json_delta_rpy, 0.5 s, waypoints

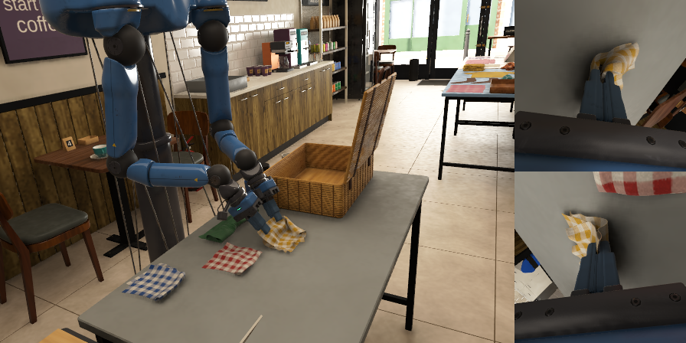R 429 -103 849, 57 17 -80, -82 0 -58, 3. L 428 -17 850, 57 -18 -80, 82 0 58, 4. Base. Camera 996 -1052 1451, -49 80 -34, 87 49 -7

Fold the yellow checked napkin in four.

{"right": {"position": {"x": -16.4, "y": 0.2, "z": -20.0}, "rotation": {"roll": -0.2, "pitch": 2.0, "yaw": 0.0}, "grip": 0.00}, "left": {"position": {"x": -16.4, "y": -0.7, "z": -20.5}, "rotation": {"roll": -0.2, "pitch": 2.1, "yaw": 0.0}, "grip": 0.06}, "base": {"forward": 0.0, "left": 0.4, "turn_left": 0.0}}
